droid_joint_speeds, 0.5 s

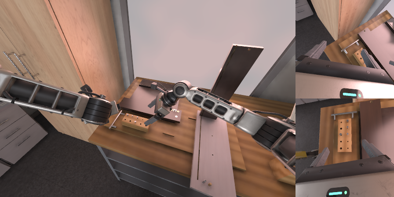R joints 51 34 -59 92 79 -63 -33, 492 -52 114, 14 60 -78, 97 -24 -1, 104. L joints 104 28 -125 121 46 -81 125, 471 153 170, 64 25 -72, 35 -94 -1, 110. Torso joints 480. Base. Camera 124 -8 540, 75 -8 -66, -10 -99 0

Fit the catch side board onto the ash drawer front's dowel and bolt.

[0.35, -0.41, -0.09, -0.91, -0.16, -0.21, -0.03, 0.05, 0.00, 0.00, 0.00, 0.00, 0.00, 0.00, 0.00, 0.00, 0.000, 0.000, 0.000, 0.000]
